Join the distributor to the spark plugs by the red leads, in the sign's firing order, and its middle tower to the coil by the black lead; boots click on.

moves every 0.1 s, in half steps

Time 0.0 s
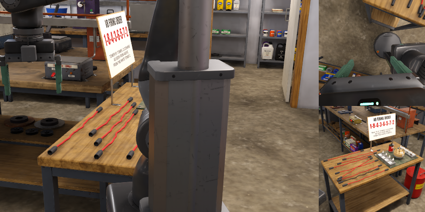C517 R422566488500600500598500520110e507474470

R502500501
B499499502
B498496507
B495492515
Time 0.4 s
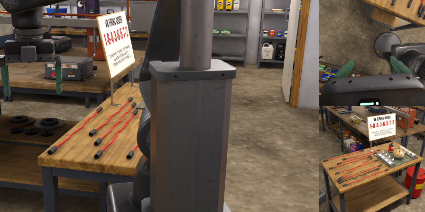C517 R423566487500600500598500522110e507474470

B493487522
B490483529
B488480536
B486476543
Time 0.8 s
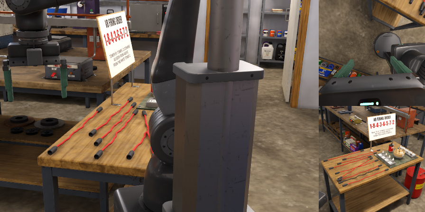C517 R429566476500600500595500531110e514474467

B485472549
B483469554
B481466560
B480463565
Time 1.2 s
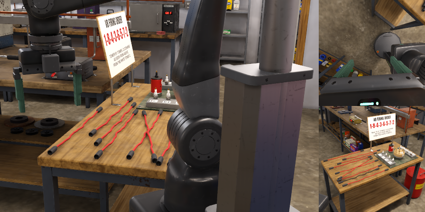C517 R442566458500600500588500547110e527474464

B479460569
B478458573
B477456576
B476454579
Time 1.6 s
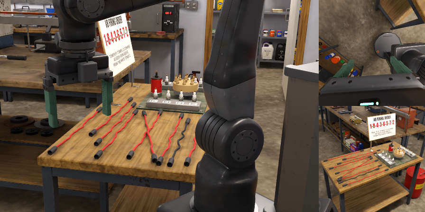C517 R464566439500600500575500566110e544474464

B476453581
B476453582
B475452583
B475452583
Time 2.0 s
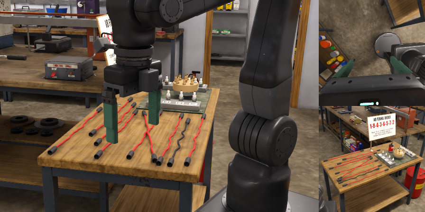C517 R493566423500600500556500583110e564474468

B476452582
B476453581
B476455579
B477457576
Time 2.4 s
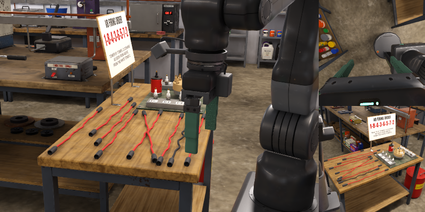C517 R523566416500600500535500594110e581474477

B478458573
B479460569
B480463565
B482466560
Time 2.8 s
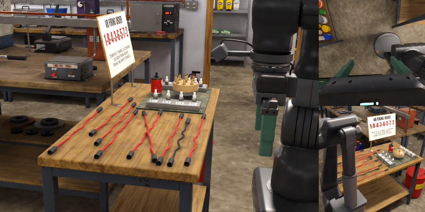C517 R550566416500600500514500599110e594474488

B483469555
B484472549
B486476542
B489480535
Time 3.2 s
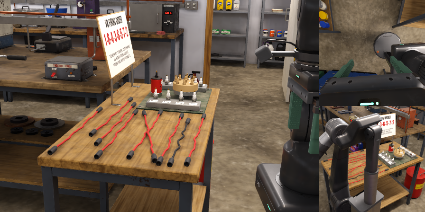C517 R566566419500600500501500600110e602474497

B491484529
B493487522
B495491515
B497496508
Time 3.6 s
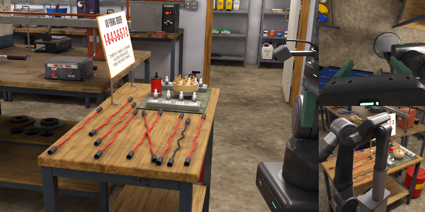C517 R575566422500600500494500600110e605474502

B499497502
B499493497
B498486495
B496478494
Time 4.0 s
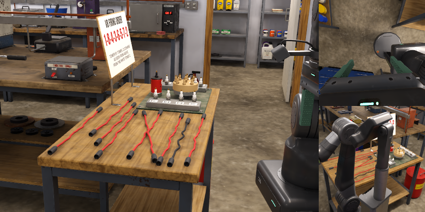C517 R575566424500600500495500600110e606474505

B495470492
B494463489
B493458488
B492452487
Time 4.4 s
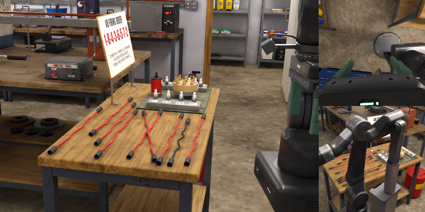C517 R574566444500600500498500600110e608474521

B490447485
B489442483
B489438482
B489435482
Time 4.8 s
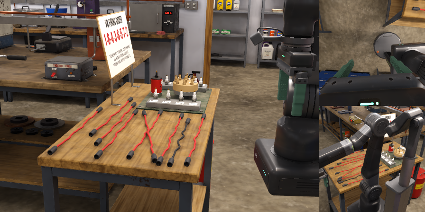C517 R575566473500600500503500600110e612474547

B488433481
B488432481
B488431480
B488430480
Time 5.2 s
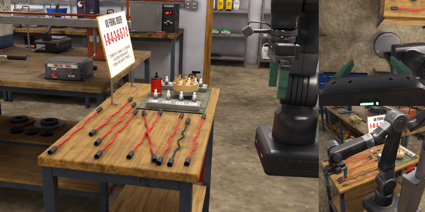C517 R577566506500600500509500600110e619474577

B488431480
B488433481
B488435482
B489438483
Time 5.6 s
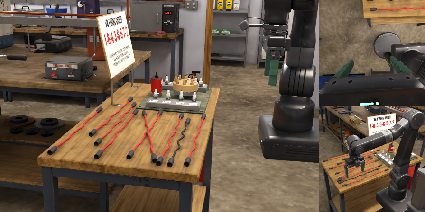C517 R582566538500600500515500599110e627474607

B490442484
B491446485
B491451486
B492457488
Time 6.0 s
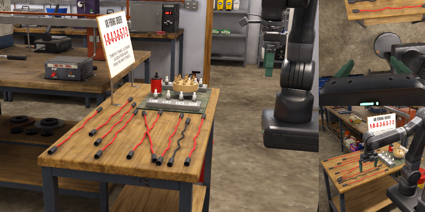C517 R587566563500600500520500598110e635474631

B494464489
B495471491
B496477494
B498484496
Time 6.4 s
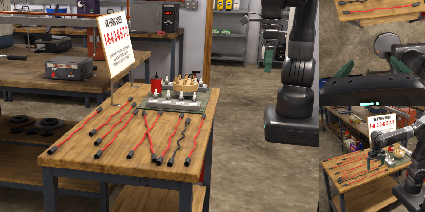C517 R590566576500600500522500598110e641474644

B499492498
hold
hold
hold
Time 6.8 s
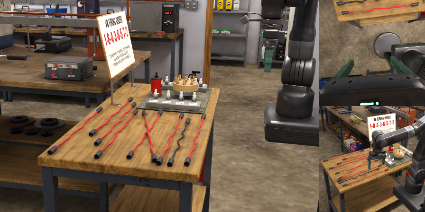C517 R590566577500600500522500598110e641474646

hold
hold
B504499501
B516496502
B532492504
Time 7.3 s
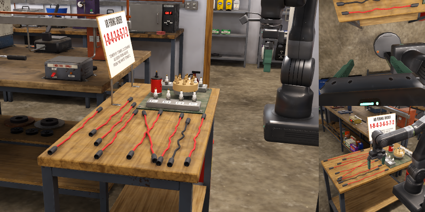C517 R589566577500600500522500598110e639474647

B543489505
B547488505
B543489505
B531492504
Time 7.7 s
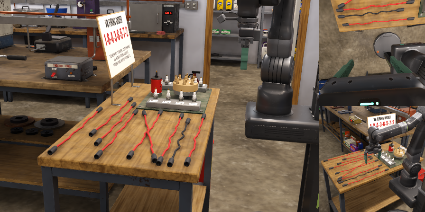C517 R570566586500600500520500598110e621474656

B515497502
hold
hold
hold
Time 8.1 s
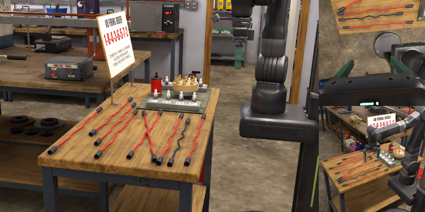C517 R568566587500600500520500598110e617474658

hold
hold
hold
hold
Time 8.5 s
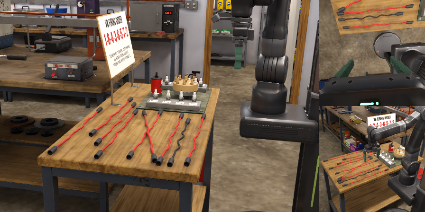C517 R567566587500600500520500598110e617474658

R493512517506484501460
R487528536513468501460
R481544555520452500460
R474554569528440497500
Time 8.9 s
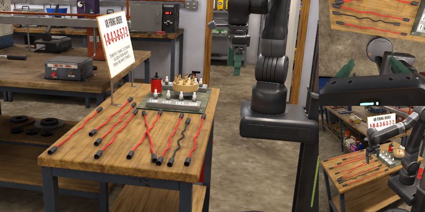C517 R564573596499599511492489599096e616474655

R472562579531436494460
R472568584533436488460
R471570592536436483460
R468570595537440479460
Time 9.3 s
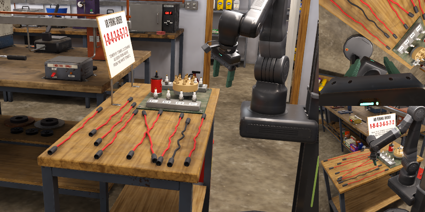C517 R558589615498593535445469578060e610474645

R466570599536446477460
R465568600534452471479
R467568601530458467500
R470568600527462464500
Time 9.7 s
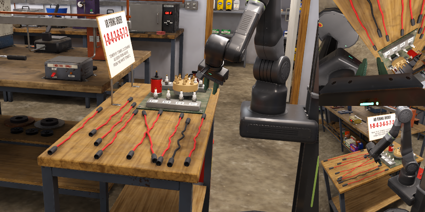C517 R550604637503582556416472545028e595478631

R476570601523468462500
R484572598519472462500
R493576591513476464500
R503578580509482469500
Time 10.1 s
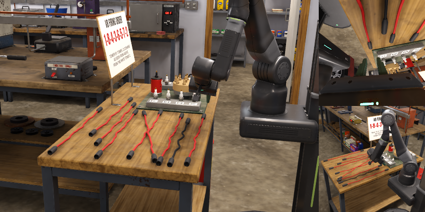C517 R547620657513572568403494525028e571489621

R507568555504490480500
R508552532501494492500
R505528513501498498500
R503510503
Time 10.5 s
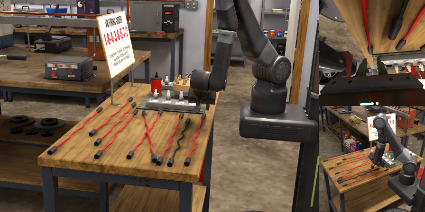C517 R548630663515570570402500521028e557499618

R502500501
hold
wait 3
R501498503
hold
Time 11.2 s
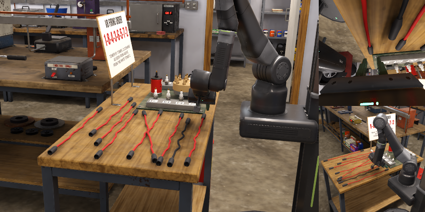C517 R548629663515570569402500521028e557499618

hold
hold
R506522511
R511544520
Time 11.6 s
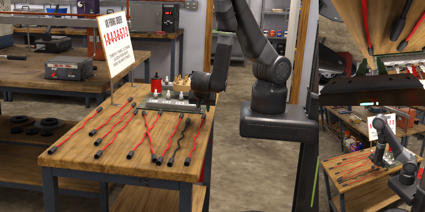C517 R549633665515570570402500521028e555500618

R508550517
R505544509
R503528503
hold
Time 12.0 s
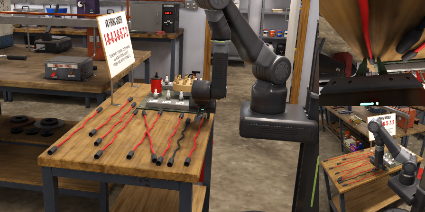C517 R550640666516570570402500522028e546509616

hold
R502504501498500499472
hold
hold
hold
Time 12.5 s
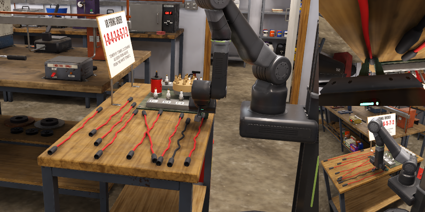C517 R550640666515570570402500521016e546509616

hold
hold
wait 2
R502478505497502501500
R503454508495506502500
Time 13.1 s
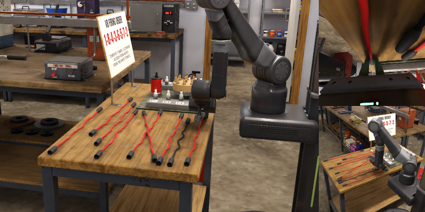C517 R550638666516570569402500522017e547507617

R509448519492518503500
R514454532488530503500
R521462546478544506500
R527468558472556510500
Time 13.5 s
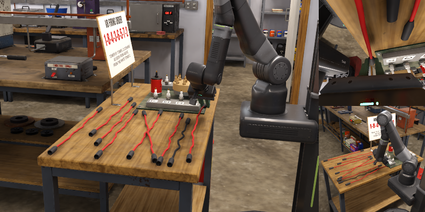C517 R553628673527578556410501543017e557494633

R528472567469562517500
R524474569468562523500
R520472574471558531500
R515468581474554535500
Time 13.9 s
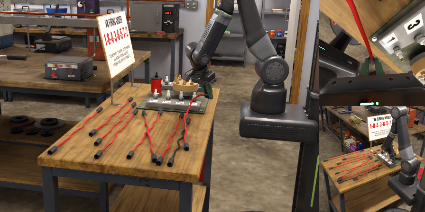C517 R558623688530593520438503579017e571484658

R507460588478548541500
R496454594483542545500
R479448589487536551500
R458444582489532556500
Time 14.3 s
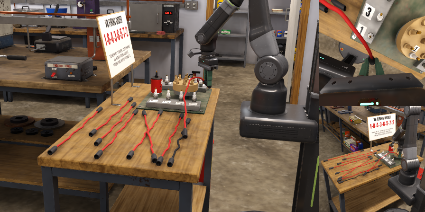C517 R557613708500600499467500594017e591478669

R435444579491530561500
R417448582492530564500
R406460586492534564500
R406476586493538560500
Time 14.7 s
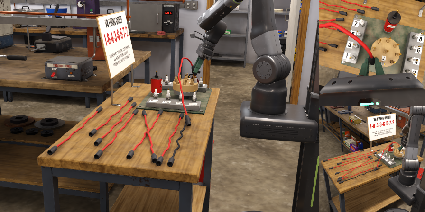C517 R540602726454589499491497600017e596478675

R416492579495534548500
R427506562496526533500
R443520536498516519500
R457526514499508508500
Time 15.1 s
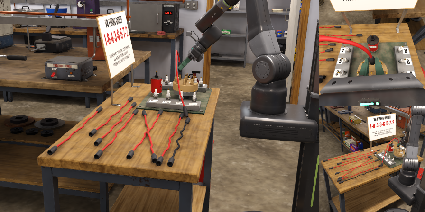C517 R525602740434574508511500599017e590483687

R476518500
R493506497
hold
hold
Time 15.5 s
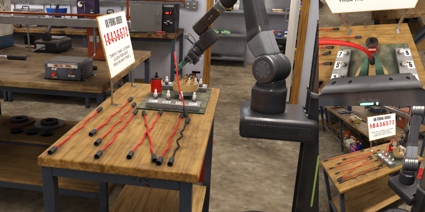C517 R521605741432573509513500599017e587484690

hold
hold
R500500496
R501500494
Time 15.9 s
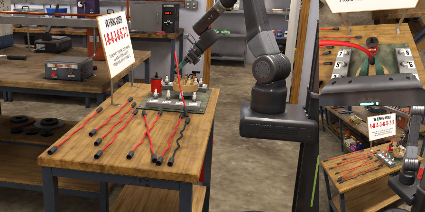C517 R521605741432573509513500599017e587484690

hold
hold
hold
hold
hold
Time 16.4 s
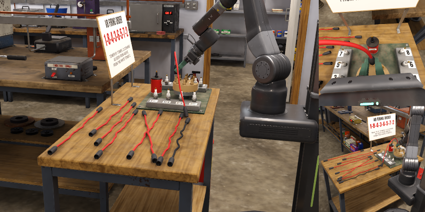C517 R521606740432573508513500599017e587484690

R501510498500500504500
R502522496501500507500
R501528498
R501528498499500502500
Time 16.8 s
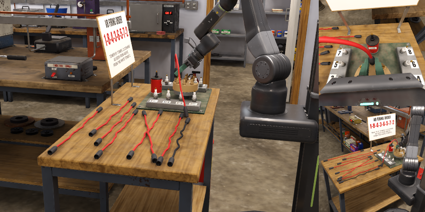C517 R521610740430571509513500599017e586486694

R501528498
R501530498
R501524498
hold
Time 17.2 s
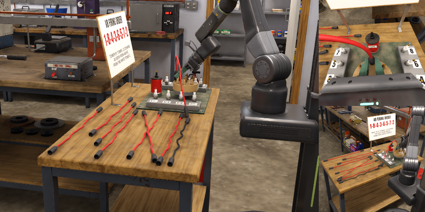C517 R521613740429569509513501599017e584488698

hold
R501506498
R501496498
R501494498
hold
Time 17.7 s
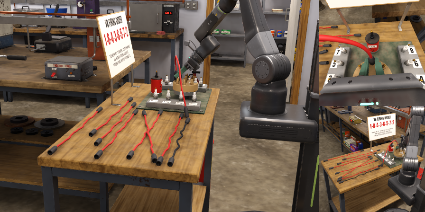C517 R521613740430571508513501599017e584488696

hold
R501494498502500501512
hold
hold
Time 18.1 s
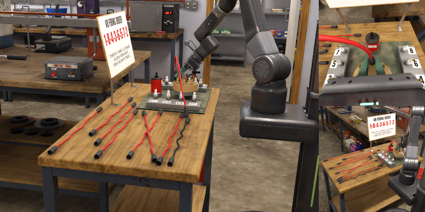C517 R520613740430571509513500599029e584488696

hold
hold
hold
R519480491498500499500
R540460483494504498500
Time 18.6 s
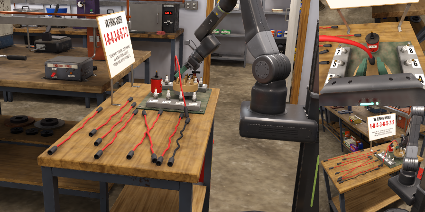C517 R521612740430571509513501599029e586486695

R559448465489512491500
R564448447480518485500
R558456438477524482500
R549466436477528477500
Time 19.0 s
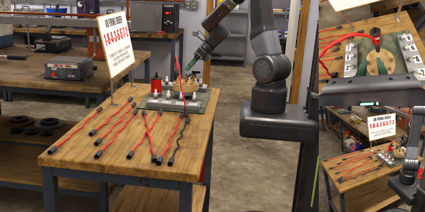C517 R535600730438578507526511596029e597478677

R537476435479530478500
R527486433479530478500
R517498425478528475500
R509508419480526472500
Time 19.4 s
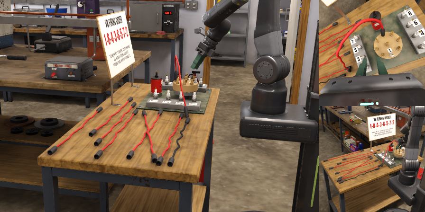C517 R541597717452587506546519587029e605475662

R504520415483524469500
R502528414486526466500
R501530418493528466500
R498530425500528470500
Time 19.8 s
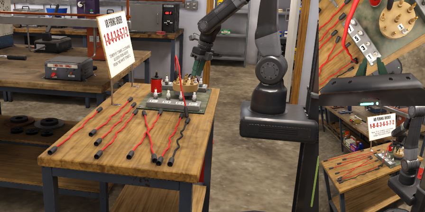C517 R542602699476597503566514574029e603475659

R493530430508530477500
R487528435515530487500
R482526436515530496500
R480526437515528505500
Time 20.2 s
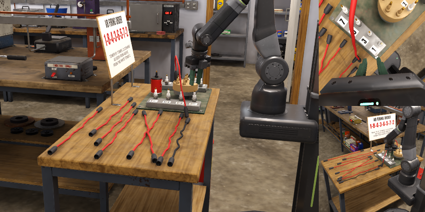C517 R540608684493599515581498558029e594476655

R476528435514526513500
R475532432510524517500
R479542438504520517500
R482550451500516515500
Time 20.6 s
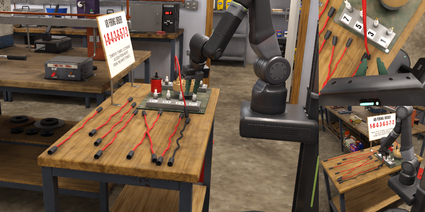C517 R534616668487595527591501540029e583479647

R488550473
R496542494497504503500
R499526502
hold
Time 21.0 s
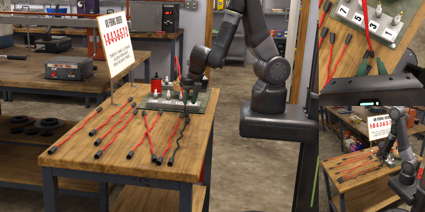C517 R532625664485595527593505536029e572484645

hold
hold
hold
hold
R502498505
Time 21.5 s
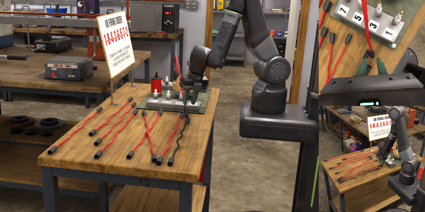C517 R532625664485595526593505536029e572484645

hold
R501500503
hold
hold
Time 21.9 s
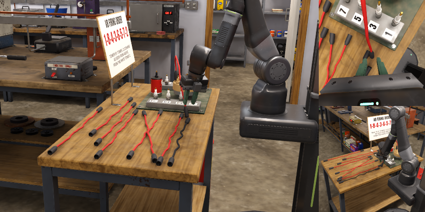C517 R532625665485595526593505537029e572484646

R498510504498508495500
R495522507498516490500
R492534509498520488500
R493540512498518488500
